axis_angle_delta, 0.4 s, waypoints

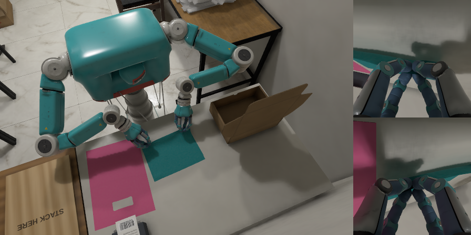R 408 -36 33, 52 43 -74, 40 64 66, 6, tips 0 -10 123, 10 0 122, 0 9 123, -10 0 123. L 408 144 37, 54 -28 -79, -46 69 -56, 5, tips 0 9 123, 9 0 123, 0 -9 123, -9 0 123. Base. Camera 811 -25 944, -46 16 -88, 39 92 -3

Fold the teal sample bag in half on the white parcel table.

right position: -0.2 0.0 0.2; gripper: 5.4; thumb: 0.0 -2.3 0.0; index: 2.4 0.0 0.1; middle: 0.0 2.4 0.0; ring: -2.4 0.0 0.0
left position: -0.3 0.0 0.2; gripper: 5.4; thumb: 0.0 2.5 0.1; index: 2.5 0.0 0.1; middle: 0.0 -2.4 0.1; ring: -2.4 0.0 0.1
base: 0.0 0.0 0.0
